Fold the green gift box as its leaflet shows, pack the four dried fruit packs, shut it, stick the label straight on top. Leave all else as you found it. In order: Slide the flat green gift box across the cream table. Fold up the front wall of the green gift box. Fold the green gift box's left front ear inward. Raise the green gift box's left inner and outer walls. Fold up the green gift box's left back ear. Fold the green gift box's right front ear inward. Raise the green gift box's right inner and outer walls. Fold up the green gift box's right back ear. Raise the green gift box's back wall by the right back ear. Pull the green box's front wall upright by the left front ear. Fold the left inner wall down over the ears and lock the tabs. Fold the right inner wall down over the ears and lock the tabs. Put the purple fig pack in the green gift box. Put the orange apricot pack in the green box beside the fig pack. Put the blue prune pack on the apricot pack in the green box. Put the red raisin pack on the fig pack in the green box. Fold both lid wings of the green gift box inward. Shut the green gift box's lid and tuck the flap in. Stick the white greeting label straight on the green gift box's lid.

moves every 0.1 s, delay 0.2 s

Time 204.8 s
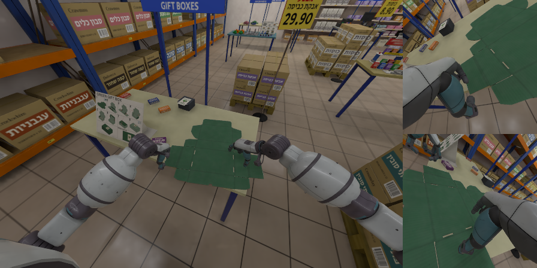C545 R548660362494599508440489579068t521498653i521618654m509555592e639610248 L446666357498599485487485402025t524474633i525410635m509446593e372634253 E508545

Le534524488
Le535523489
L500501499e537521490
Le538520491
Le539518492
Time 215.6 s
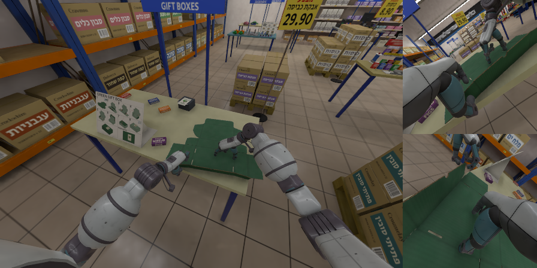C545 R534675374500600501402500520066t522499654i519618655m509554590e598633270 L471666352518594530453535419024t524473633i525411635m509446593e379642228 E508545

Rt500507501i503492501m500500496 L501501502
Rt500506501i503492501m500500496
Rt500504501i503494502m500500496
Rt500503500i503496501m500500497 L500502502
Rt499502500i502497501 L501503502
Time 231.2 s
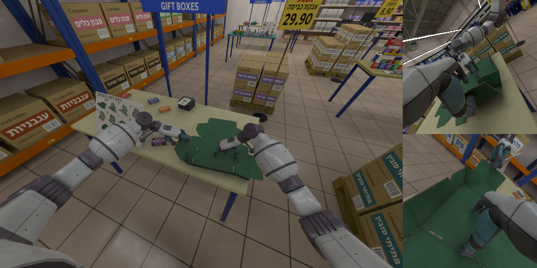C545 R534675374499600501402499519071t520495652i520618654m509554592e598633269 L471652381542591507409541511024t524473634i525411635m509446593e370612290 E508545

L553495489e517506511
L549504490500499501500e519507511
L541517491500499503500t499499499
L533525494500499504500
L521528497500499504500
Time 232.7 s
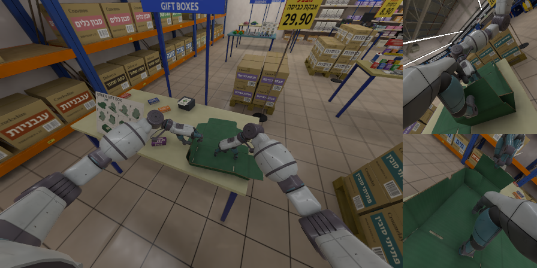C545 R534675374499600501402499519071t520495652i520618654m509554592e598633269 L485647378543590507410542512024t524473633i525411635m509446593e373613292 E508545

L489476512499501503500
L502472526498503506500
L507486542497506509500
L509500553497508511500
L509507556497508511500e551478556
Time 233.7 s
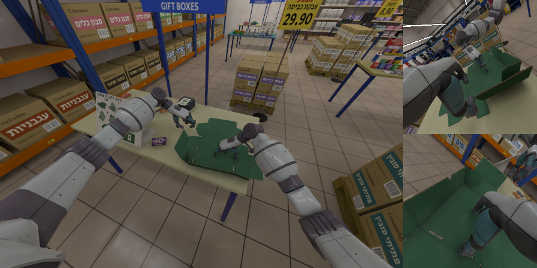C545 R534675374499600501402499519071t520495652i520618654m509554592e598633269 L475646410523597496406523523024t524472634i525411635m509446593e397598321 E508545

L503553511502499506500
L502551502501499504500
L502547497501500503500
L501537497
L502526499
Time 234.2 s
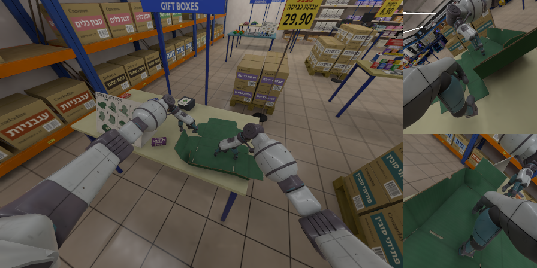C545 R534675374499600501402499519071t520495652i520618654m509554592e598633269 L476668418512599496404513525024t524472634i525411635m509446593e415598328 E508545

L501519500
L502516500
L502511500
hold
L501508501
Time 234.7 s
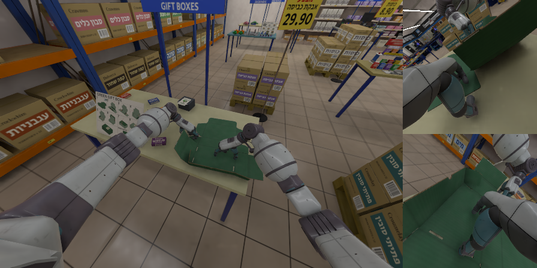C545 R534675374499600501402499519071t520495652i520618654m509554592e598633270 L476680417511599497404511525023t524472633i525411635m509446593e420601327 E508545

hold
hold
L505506500e499500500
L508505499t499500502e499501500
L511505499e501502499
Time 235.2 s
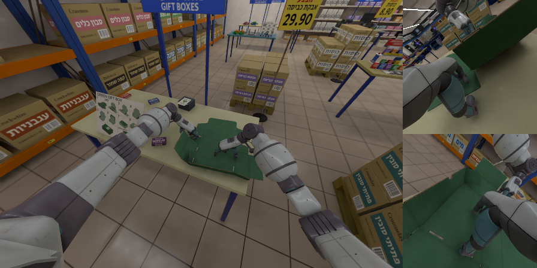C545 R534675374499600501402499519071t520495652i519618654m509554592e598633270 L476681418510600498404510525023t525472632i525411635m509446593e420601328 E508545

L511505499e503503498
L511505498
L511505498
L510504498
L508502499
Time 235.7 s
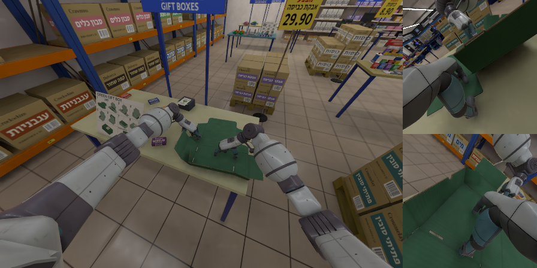C545 R534675374499600501402499519071t520495652i519618654m509554592e598633270 L480680416509600498404510525025t523474634i525411635m509446593e420601328 E508545

L507500499t501496499
L507498499t501495498
L507496499t501493497
L507493499t501492496
L507492499t502491496
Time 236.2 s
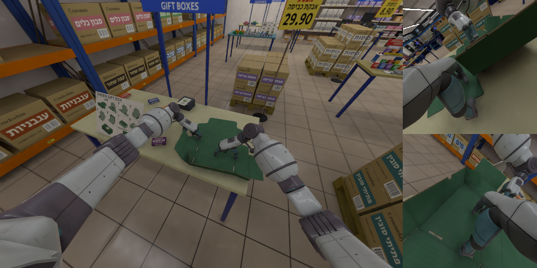C545 R534675374499600501402499519071t521494652i520617654m509554592e598633269 L481679416510599498404510525028t523477636i525411635m509446593e419601327 E508545

L507492499499500498500t502490495
L508492499499500496500t502490495
L509492498498500495500t503489496
L511491497498501494500t503490496
L512491497497501492500t503490497
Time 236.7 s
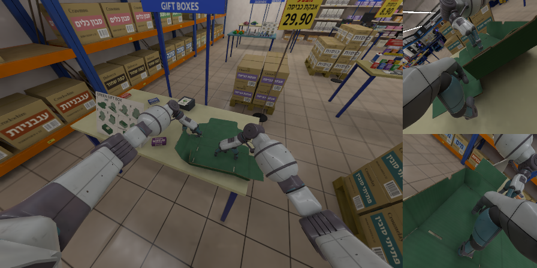C545 R534675374499600501402499519072t522493652i520616654m509554592e598633269 L482674416513599497404513524026t523475633i525411635m509446593e417601327 E508545

L514491496497501491500
L515493496497500490500t504492498
L517494495496500489500t504493499
L519497495496500488500t504495501
L521498494496501487500t505497503
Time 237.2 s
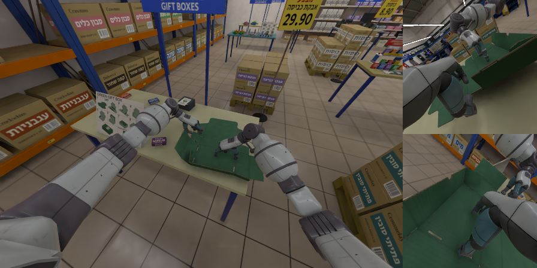C545 R534675374499600501402499519072t522493652i520616654m509554592e598633269 L486666415526596494407527524020t523469628i525411635m509446593e417601327 E508545

L522500494496500487500t504501505
L525502494496500488500t504504507
L526500495497500490500t501506506e512506498
L527498496498500493500t500505504e512503499
L526504494498500496500t499505503e512505498
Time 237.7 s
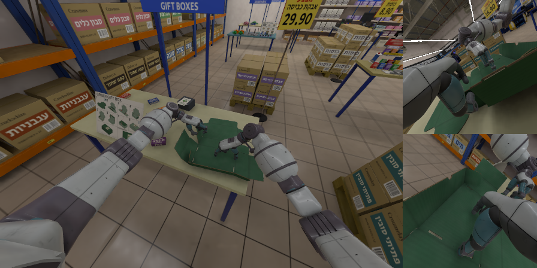C545 R534675374499600501402499519072t522493652i520617654m509554592e598633269 L497663411545589489414546522018t527467632i525411635m509446593e421606325 E508545

L527512494500500501500t498504502e511507498
L528516495502500507500t498503501
L528521495503500513500t498502500
L524525495504500517500t498500499
L519526497504500517500t499499498
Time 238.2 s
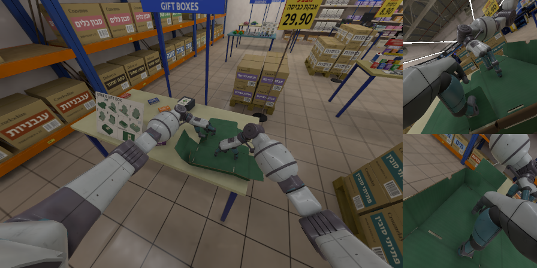C545 R534675374499600501402499519072t522493652i520617654m509554592e598633269 L511666408544589489414545523025t526474636i525411635m509446593e427608325 E508545

L513524498504500515500t499499498
L508520500503499511500t499499498
L504515501502500507500t499499498
L502509502
L500505501500500500500t500499499
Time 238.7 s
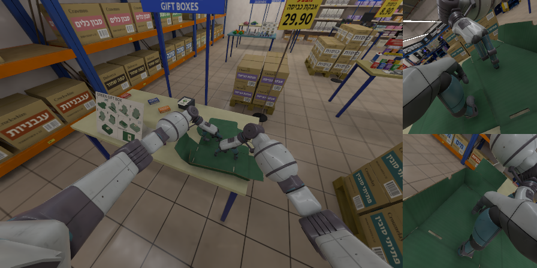C545 R534675374499600501402499519072t522493652i520617654m509554592e598633269 L517677407520598495405521524024t524473633i525411635m509446593e431607326 E508545

L495494502498500493500t500499500
L489481504496500487500
L481473507496500485500t500500501
L476474508496500486500
L472481508497500490500e485495501
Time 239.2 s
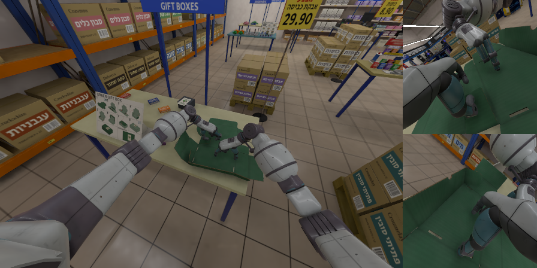C545 R534675374499600501402499519072t522493652i520617654m509554592e598633269 L515672407529596493407529524023t524472632i525411635m509446593e429608325 E508545

L471488509e485493502
L473494508499500500500e487492503
L476499508500500503500e489494502
L480501507
L484502506
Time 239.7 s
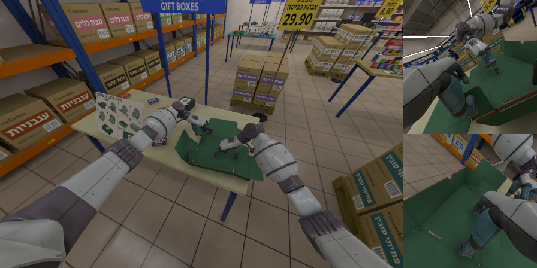C545 R534675374499600501402499519072t522493652i520617654m509554592e598633269 L502664410538592490411539523023t524472633i525411635m509446593e422606325 E508545

hold
L497502503
hold
hold
hold
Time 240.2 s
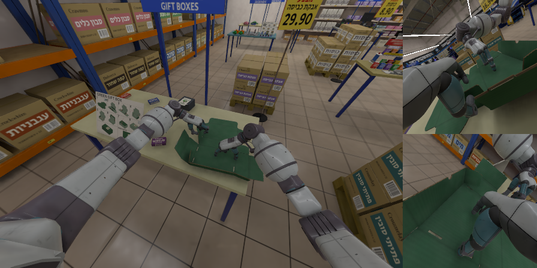C545 R534675374499600501402499519072t522493652i520617654m509554592e598633269 L497663412536593491410538523023t524472633i525411635m509446593e419604325 E508545

R497505500t499510501i501497501 L500490502
R496496500t500521502i502487502m500500498 L500478501
R496483500t501532501i503474501m500500496 L500471498499497501500
R500470500500502499500t501536498i503467498 L500474492498494502500
R504457500500505499500t502530496i503472496m500500496 L501482486497491504500
R507453499500508500500t499489499i498511497m500500505 L502490484497490504500e472505486
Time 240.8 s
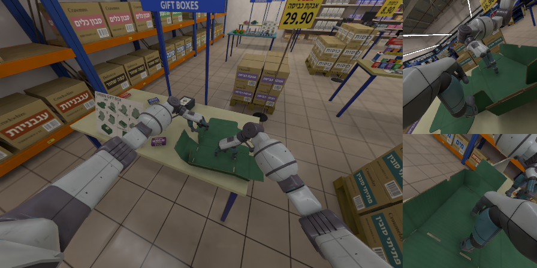C545 R533672373500600500402500519046t522512654i522604656m509554590e598632269 L497656411536593491410537522023t524472633i525411635m509446593e415603323 E508545

R509456495501512501500t499482495i498517493 L503497483497489504500e473505486
R511468488502515502500t500485488i499513488 L502499485497489504500
R510485481503518504500t502502481i502498483 L503497484496489504500
R510497477504519504500t502506485i503493488 L503497483496489504500
R510505474504519504500t501504492i501497494 L503496483497488504500
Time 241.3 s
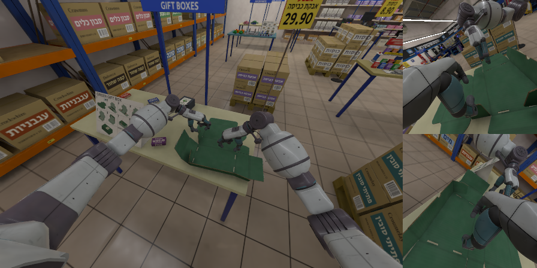C545 R536651372500600502406499535036t522519648i522596647m509554593e604630267 L498650404530595493405530504023t524472633i525411635m509446593e402606318 E508545

R507504481504514503500t500503498i500501500 L502498488498491503500
Rt501509498i501493498m500500498 L501500494
Rt500499500i500499500m499500500
R500503501t500500501i500498500
Rt500498501m500500501
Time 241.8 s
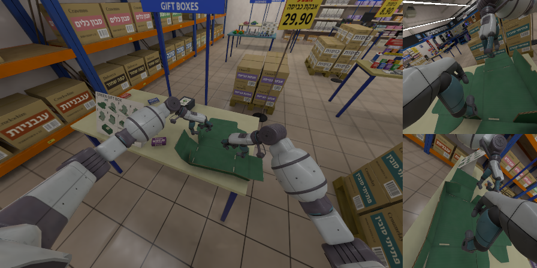C545 R540650363495599509419491557025t524527633i525591635m509554593e608637251 L499648398525597493404524488023t524472633i525411635m509446593e393606314 E508545

R500501499
hold
R501500498500501500500 L500499498500499500500
R502501495501503501500 L500498496499498501500
R504502489502507502500 L501497492499495502500
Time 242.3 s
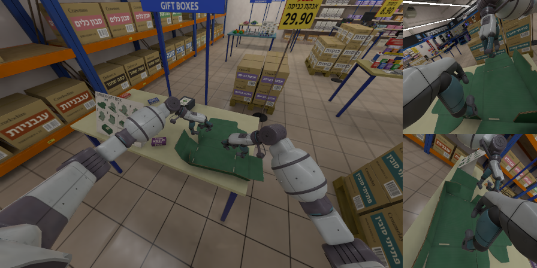C545 R540650363495599509418491557023t524528633i525589635m509554593e608636250 L499648398525596493404524488023t524472633i525411635m509446593e394606313 E508545

R506503482503513503500 L502496487498492503500
R509504476504517504500 L503496484497490504500
R509504474505519504500 L502495484497489505500
R509504475505519504500 L503495484497489505500
R508504476505519504500 L502496485497488504500
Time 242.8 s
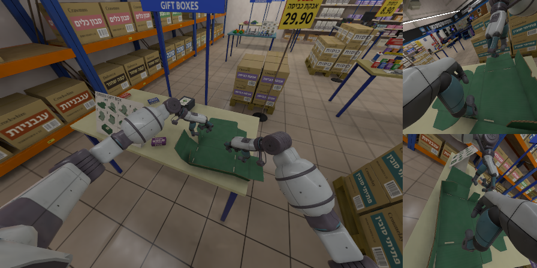C545 R542651357493599513429486569023t524528633i525589635m509554593e609640238 L499646393522597492405520477023t524472633i525411635m509446593e389606311 E508545

R508504476505519503500 L503497485497488504500
R508504475505519503500 L503496485496489504500
R508504475505518503500 L503495484497489505500
R509504475504518503500 L503495484497489505500
R508504476504519503500 L503496484497489505500
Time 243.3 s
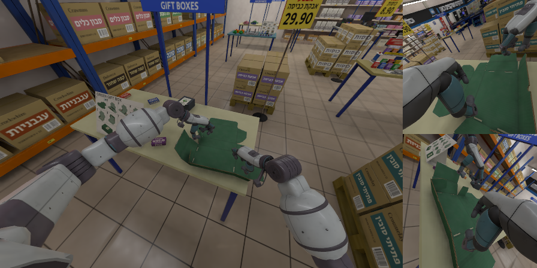C545 R547652345493597524457475587023t524528633i525589635m509554593e602648212 L500644385516598491410511458023t524472633i525411635m509446593e383604308 E508545

R508504476505519504500e450513451 L502496486496489504500
R506504480504516503500e455510459 L502497488497490504500
R503503488502509501500
hold
hold
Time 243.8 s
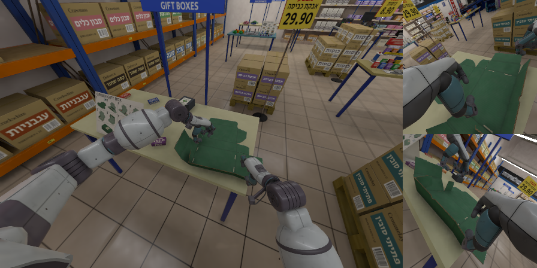C545 R551654333495594533487466593023t524528633i525589635m509554593e583654188 L501641378510599488419501441023t524472633i525411635m509446593e381603308 E508545

hold
hold
hold
L499499499
L499499498
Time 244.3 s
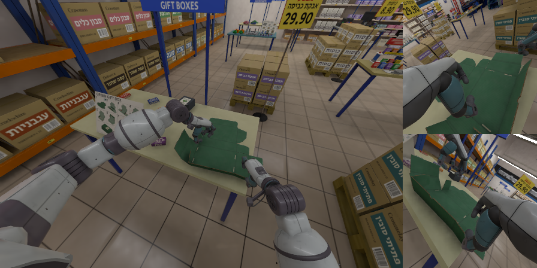C545 R551654332496594534490466593023t524528633i525589635m509554593e581654187 L502641377509599488420500440023t524472633i525411635m509446593e381603308 E508545

L500499498
L500500498
hold
hold
hold
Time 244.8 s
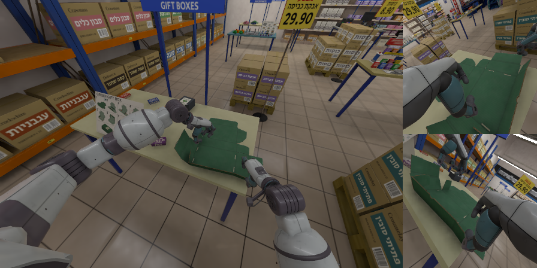C545 R551654332496594534490466593023t524528633i525589635m509554593e581654187 L501641377509599488420500440023t524472633i525411635m509446593e381603307 E508545

Li500500501
Lt501504507i499494509m500500508
Lt500516517i500480517m498490532
Lt502527520i502467517m497459555
Lt498534512i504472509m497433551
Lt498526503i506481501m499441528
Lt497514498m501465507
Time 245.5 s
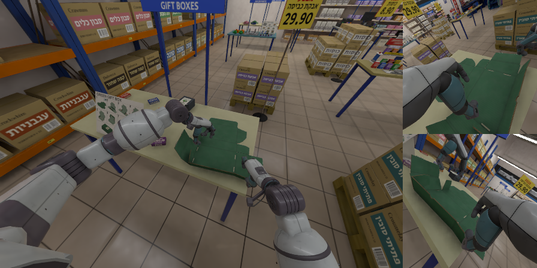C545 R551654333496594534490466593023t524528633i525589635m509554593e581654187 L501641377509599488420500440054t525487650i524389653m507436627e381603307 E508545

Lt498506498i502496499m501483499
Lm500491499
hold
Lm500498500
hold
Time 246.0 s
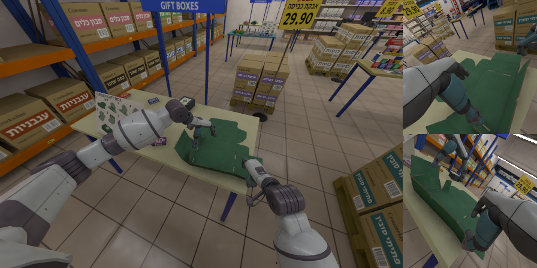C545 R551654333496594534490466593023t524528633i525589635m509554593e581654187 L501641377509599488420500440119t522513652i530370654m506372654e381603307 E508545

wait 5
Le504507497
Le511519492
Le516529488
Le519532487
Le521531487
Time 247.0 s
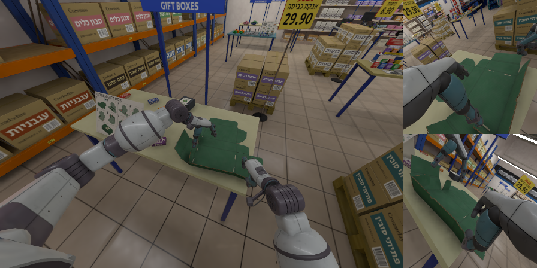C545 R551654333496594534490466593023t524528633i525589635m509554593e581654187 L501641377510599488420500440119t521514652i530370653m506370654e382606306 E508545

L500500500e523530487
Le524528487
Le518520491
hold
hold
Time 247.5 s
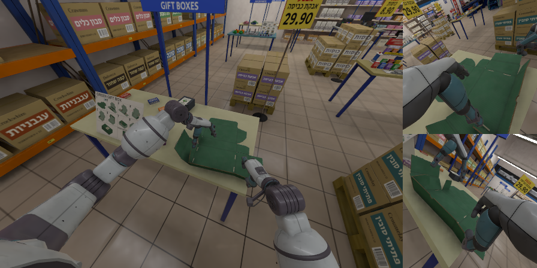C545 R551654333496594534490466593023t524528633i525589635m509554593e581654187 L501641377510599488420501440119t521514652i530370653m506370654e393621299 E508545

R499500500
hold
hold
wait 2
R500505500 L499515501t500493502i500505501m500502500
R500510500 L499531501t500489502i500509501m500506500
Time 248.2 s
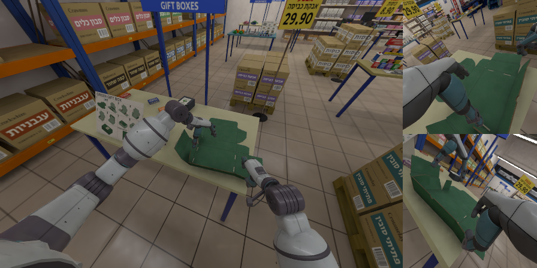C545 R551654333496594534490466593023t524528633i525589635m509554593e580654187 L501641377509599488420500440119t521514652i530370653m506370654e395623298 E508545

R500514500 L500542500m500509500
R500514500 L500540501i500505500m500505500
R500514500 L500539501t500498500i500503500m500505500
R500514500 L500540501t500499500m500501500
R501513500 L500538501t500489501i500508501m500505500
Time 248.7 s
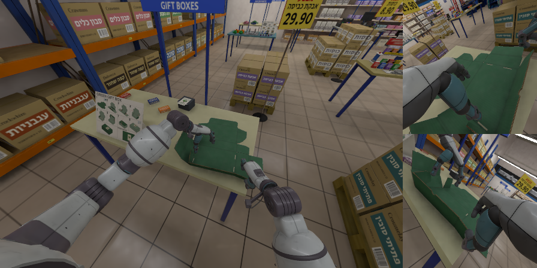C545 R551659332496594534490466593023t524528633i525589635m509554593e580654185 L501656377509599488420500440104t521503654i530380654m506377654e395627294 E508545

R501513500 L500535501t500500499i500501500m500503500
R500513500 L499528500t500495500i500504500m500503500
R500514501 L499521499t500506499i500496499
R500514500 L498517499i500497500
R500513500 L498514499t500504500
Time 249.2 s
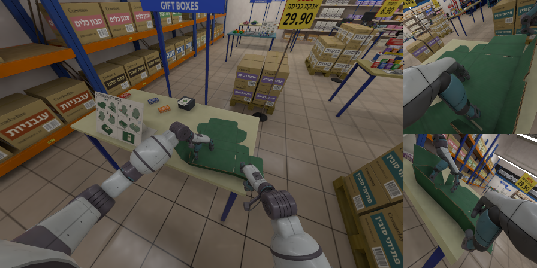C545 R551666333496594534490466593023t524528633i525589635m509554593e579653182 L501673377509599488420500440094t521498654i530385655m506382654e397632289 E508545

R500509500 L498514498m499499501
L498514499
L498514499498500501500
Lt501502500m499499502
Lt501503499
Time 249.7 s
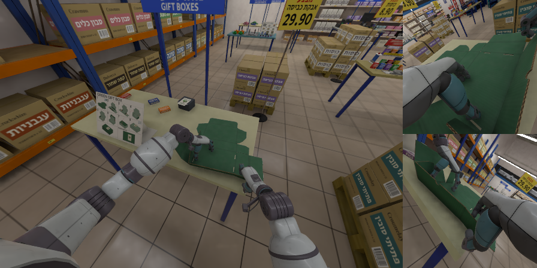C545 R551670333496594534490466593023t524528633i525589635m509554592e579653182 L501675378510599489420502440098t521501654i530382655m506382653e397633289 E508545

Rm500500502
R503501507500498500500m500500503 Lm498499502
R506500515500495500500
R508497521500491500500 Lt501504500m498499502
R507493522500485500500
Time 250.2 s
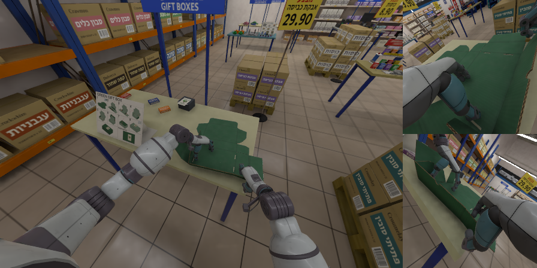C545 R552670334496594534488466593023t524528633i525589635m509554593e580653183 L501675378510599490420502440099t521501653i530382655m506382654e397633289 E508545

R504491520500481500500m500500499 Lt501504500
R502490521500479501500
R498489523501479501500e560470542
R495488526501479501500t499500500e551470547 Lm498497503
R489488527501479502500e540473550
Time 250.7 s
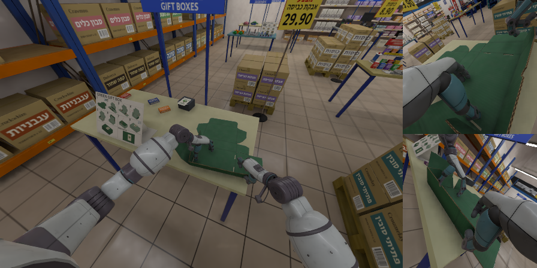C545 R553667343487594532463465586024t525527633i525589635m509554593e606645197 L501675378510599490420502441099t521501653i530382655m506383654e397633289 E508545

R483488527500478502500e530477551 Lt501504499m498496502
R477491523500478502500
R473493519500479501500t500501499
R469497514500479501500 Lt501502500
R466499509500479501500 Lm498495501
